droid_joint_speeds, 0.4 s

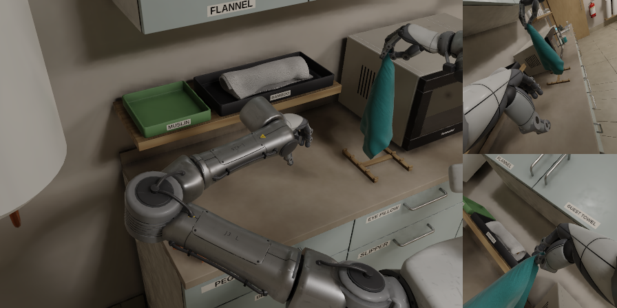R joints 77 65 -47 102 69 -37 23, 777 -170 399, 55 34 -76, 56 53 64, 0, tips 19 53 131, 27 60 136, 7 55 134, -11 52 132. L joints 87 79 -71 126 89 -41 28, 608 148 240, 8 -21 -97, -67 71 -21, 60, tips 12 -13 134, 25 -89 136, 7 -89 135, -11 -90 131. Torso joints 663. Base. Camera -331 543 996, 78 -18 -61, -23 -97 -1

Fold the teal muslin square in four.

[0.00, -0.01, -0.01, -0.02, 0.01, 0.00, -0.01, 1.00, 0.000, 0.000, 0.000, 0.000, 0.000, 0.000, 0.000, 0.000, 0.000, 0.000, 0.000, 0.000, 0.00, -0.01, 0.00, -0.02, 0.01, 0.00, -0.02, 0.42, 0.000, 0.000, 0.000, 0.000, 0.000, 0.000, 0.000, 0.000, 0.000, 0.000, 0.000, 0.000, 0.000, -0.002, 0.000, 0.000]
